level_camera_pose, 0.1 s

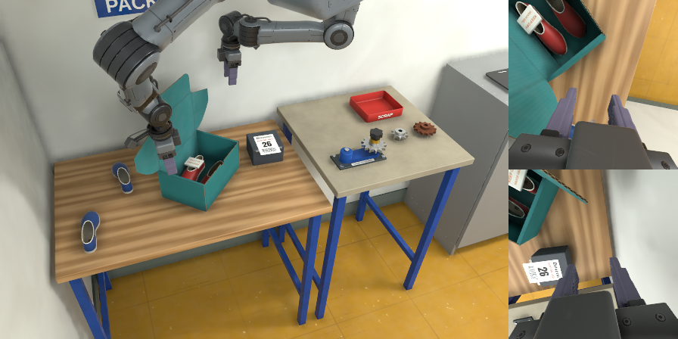R -86 803 1452, -6 100 5, -32 -7 95, 47. L -247 843 1006, 5 99 14, 31 11 -95, 47. Base. Camera 1083, 0 65 76, 100 0 0
R479701613494600505468493595047 L438711502505599514531511405047 B500500500

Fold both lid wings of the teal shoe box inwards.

R467700609496600503437496577047 L426702500509597521563510423047
